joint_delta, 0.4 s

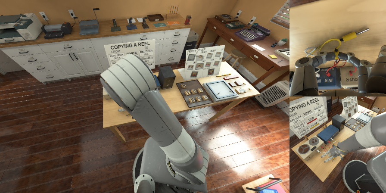R joints -69 36 -22 129 2 1 -50, 419 336 20, 34 10 -93, -18 98 4, 5, tips 0 -19 157, 30 125 156, 0 10 161, -30 126 155. Torso joints 773. Camera 10 170 811, 56 10 -82, 17 -98 0

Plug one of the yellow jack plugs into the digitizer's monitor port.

R589402555516522625348495t500517490i500500500m500472479r500500500
